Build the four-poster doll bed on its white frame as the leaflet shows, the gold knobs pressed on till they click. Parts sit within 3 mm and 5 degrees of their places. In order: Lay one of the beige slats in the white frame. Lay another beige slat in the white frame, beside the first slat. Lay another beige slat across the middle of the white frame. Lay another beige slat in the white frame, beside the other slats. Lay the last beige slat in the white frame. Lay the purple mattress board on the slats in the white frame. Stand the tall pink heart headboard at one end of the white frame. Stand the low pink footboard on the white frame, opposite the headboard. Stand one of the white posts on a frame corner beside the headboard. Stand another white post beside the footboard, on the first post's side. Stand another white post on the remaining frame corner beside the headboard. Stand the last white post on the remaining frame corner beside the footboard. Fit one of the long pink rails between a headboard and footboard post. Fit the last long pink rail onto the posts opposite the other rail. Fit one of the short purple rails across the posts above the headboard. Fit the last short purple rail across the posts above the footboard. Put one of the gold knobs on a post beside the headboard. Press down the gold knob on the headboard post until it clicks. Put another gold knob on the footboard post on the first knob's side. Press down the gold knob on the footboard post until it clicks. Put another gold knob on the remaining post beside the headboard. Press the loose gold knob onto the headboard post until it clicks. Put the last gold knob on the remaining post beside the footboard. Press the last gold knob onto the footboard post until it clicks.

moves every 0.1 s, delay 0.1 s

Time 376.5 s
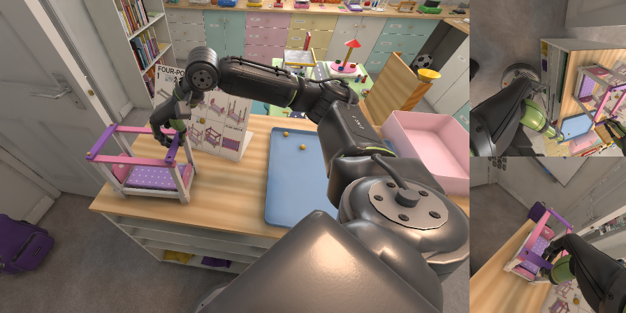C550 R458594343501600499400501509015t514530625i524561625m506561625r490543556l478542551e555565345 L385591274583518553522402498096t515512623i521394624m504394625r487393622l472396602e379535178 E463549

R502504500
R502504500t502512497m500495499
R501504500
R501504499
hold
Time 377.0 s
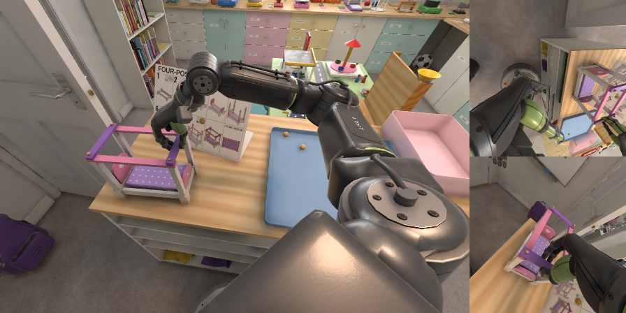C550 R458597343501600499400501509015t515531625i524561625m506561625r490543556l478542551e555566344 L385591274583518553522402498096t515512623i521394624m504394625r487393622l472396602e379535178 E463549

R501501500t501509498i499496499m500496498
Rt500503499i500499499m500499499
Rt500499500i500501500m500501500
Rt500497500i500503500m500504500 L501499500
Rt500495500i500505500m500505500
Rt500495500i500506500m500506500r500498503l501498502
